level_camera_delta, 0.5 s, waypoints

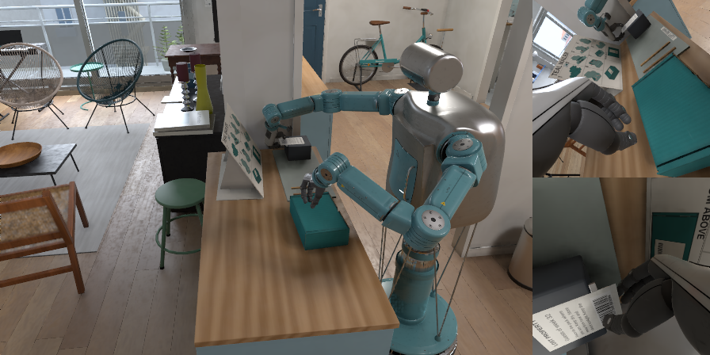R 53 790 1703, 51 49 70, -64 76 -7, 29, tips 15 25 124, 21 69 125, 4 70 125. L 130 710 1063, -11 99 5, 36 9 -93, 13, tips 15 -33 125, 21 -61 125, 4 -61 126. Base. Camera 1737, -1 50 86, 100 2 0

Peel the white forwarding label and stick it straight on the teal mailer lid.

R505500500500500500491t500505500i500495500m500495500 L500500500t500501500i500500501m500500500 B500500500
